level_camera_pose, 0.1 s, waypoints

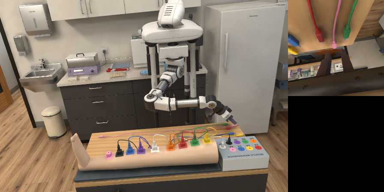R 487 811 1274, 67 74 11, -16 -1 99, 25. Base. Camera 1712, -4 42 91, 100 9 0
R622703569567574511484499599025 B500500500

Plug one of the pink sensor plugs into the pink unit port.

R622706569567574511484499599025
